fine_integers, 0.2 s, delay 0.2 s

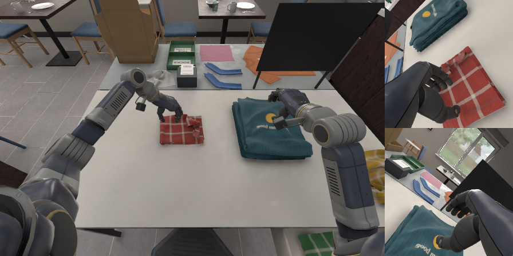R 539 -247 1022, 47 7 -88, 87 12 47, 52, tips 15 13 125, 21 81 125, 4 80 125, -13 81 122, -28 83 109. L 574 149 881, 0 5 -100, -18 98 5, 43, tips 14 -18 125, 21 -76 126, 4 -76 126, -13 -76 121, -28 -78 110. Base. Head 5 52. Camera 109 6 1431, 61 5 -79, 9 -100 0
53936,-24663,102175,18218,20921,5223,5211,1515,1323,12473,2091,8071,12523,402,7996,12496,-1282,8139,12196,-2755,8272,10939,57408,14920,88096,-2780,31253,739,4257,1448,-1811,12457,2117,-7561,12552,408,-7576,12560,-1297,-7591,12150,-2771,-7795,10957,0,0,0,873,9066

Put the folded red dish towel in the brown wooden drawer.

53926,-24620,102189,18206,20913,5201,5221,1526,1326,12477,2088,8049,12526,399,8003,12492,-1285,8171,12194,-2744,8317,10924,56805,18736,85809,-3100,31261,-39,4327,1452,-1747,12457,2114,-7575,12551,410,-7586,12557,-1294,-7552,12149,-2765,-7810,10954,-2,4,-3,864,9066
